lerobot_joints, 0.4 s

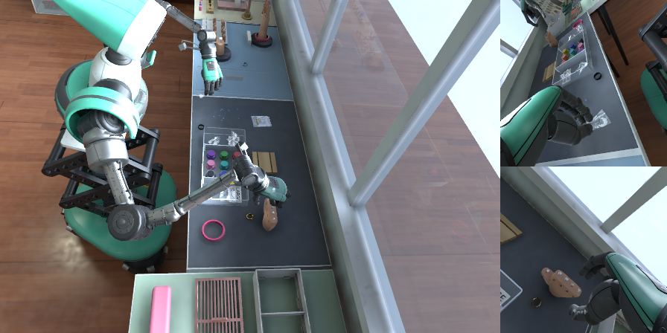R joints 58 61 -20 102 68 -83 7, 580 -341 926, 0 1 -100, 97 26 0, 54, tips 15 12 124, 24 81 125, 7 81 125, -10 40 67, -21 39 60. L joints 97 102 -91 137 111 -54 -45, 355 244 829, 1 0 -100, -32 95 -1, 0, tips 15 -37 125, 24 -52 125, 7 -52 125, -10 -41 65, -22 -40 59. Torso joints 152. Base. Camera 398 -930 1827, 11 62 -78, 99 0 14
{"right_j1.pos": 58.0, "right_j2.pos": 60.6, "right_j3.pos": -20.1, "right_j4.pos": 101.5, "right_j5.pos": 67.9, "right_j6.pos": -83.0, "right_j7.pos": 7.3, "right_grip.pos": 56, "right_thumb_x.pos": 15.1, "right_thumb_y.pos": 12.1, "right_thumb_z.pos": 124.1, "right_index_x.pos": 23.9, "right_index_y.pos": 81.3, "right_index_z.pos": 125.2, "right_middle_x.pos": 6.6, "right_middle_y.pos": 81.1, "right_middle_z.pos": 125.2, "right_ring_x.pos": -9.7, "right_ring_y.pos": 39.8, "right_ring_z.pos": 66.5, "right_little_x.pos": -20.9, "right_little_y.pos": 39.1, "right_little_z.pos": 59.7, "left_j1.pos": 97.3, "left_j2.pos": 101.7, "left_j3.pos": -90.8, "left_j4.pos": 136.9, "left_j5.pos": 110.7, "left_j6.pos": -54.3, "left_j7.pos": -45.5, "left_grip.pos": 0, "left_thumb_x.pos": 14.9, "left_thumb_y.pos": -36.9, "left_thumb_z.pos": 124.7, "left_index_x.pos": 23.9, "left_index_y.pos": -52.5, "left_index_z.pos": 124.9, "left_middle_x.pos": 6.7, "left_middle_y.pos": -51.9, "left_middle_z.pos": 125.0, "left_ring_x.pos": -9.8, "left_ring_y.pos": -40.9, "left_ring_z.pos": 64.5, "left_little_x.pos": -21.7, "left_little_y.pos": -39.7, "left_little_z.pos": 58.5, "t1.pos": 151.7, "forward.pos": 0.0, "left.pos": 0.0, "turn_left.pos": 0.0}

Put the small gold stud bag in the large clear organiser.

{"right_j1.pos": 58.0, "right_j2.pos": 60.5, "right_j3.pos": -20.2, "right_j4.pos": 101.4, "right_j5.pos": 67.9, "right_j6.pos": -83.0, "right_j7.pos": 7.3, "right_grip.pos": 56, "right_thumb_x.pos": 15.2, "right_thumb_y.pos": 12.2, "right_thumb_z.pos": 124.0, "right_index_x.pos": 23.8, "right_index_y.pos": 80.8, "right_index_z.pos": 125.0, "right_middle_x.pos": 6.5, "right_middle_y.pos": 81.2, "right_middle_z.pos": 125.5, "right_ring_x.pos": -9.8, "right_ring_y.pos": 40.2, "right_ring_z.pos": 66.0, "right_little_x.pos": -20.6, "right_little_y.pos": 39.1, "right_little_z.pos": 59.8, "left_j1.pos": 97.7, "left_j2.pos": 95.0, "left_j3.pos": -88.2, "left_j4.pos": 137.3, "left_j5.pos": 109.1, "left_j6.pos": -55.0, "left_j7.pos": -39.3, "left_grip.pos": 0, "left_thumb_x.pos": 14.4, "left_thumb_y.pos": -37.6, "left_thumb_z.pos": 124.2, "left_index_x.pos": 23.5, "left_index_y.pos": -51.7, "left_index_z.pos": 124.3, "left_middle_x.pos": 6.6, "left_middle_y.pos": -51.2, "left_middle_z.pos": 124.7, "left_ring_x.pos": -9.8, "left_ring_y.pos": -40.9, "left_ring_z.pos": 64.5, "left_little_x.pos": -21.5, "left_little_y.pos": -39.7, "left_little_z.pos": 58.7, "t1.pos": 151.6, "forward.pos": -0.1, "left.pos": 0.1, "turn_left.pos": 0.0}
